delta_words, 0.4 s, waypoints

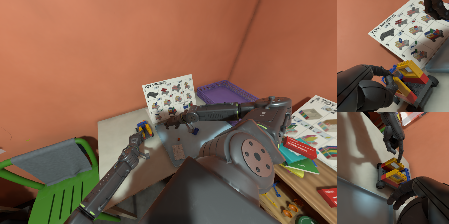R 23 568 448, -5 96 27, -100 -7 5, 35, tips 12 15 104, 20 63 105, 5 64 105, -8 34 55, -17 33 50. L -172 606 381, -3 88 48, 5 48 -88, 0, tips 28 -66 79, 24 -92 102, 4 -34 54, -8 -32 49, -18 -31 46. Base. Head -50 44. Camera 1428, 0 69 72, 100 0 0

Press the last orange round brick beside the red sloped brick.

R right 49 down 55 near 27 tipnear 3 ccw 4 tipright 3i500501500l499500500 L left 1 down 3 tipnear 1t500500500i499508502m500500500r500500500l500500500 B500500500
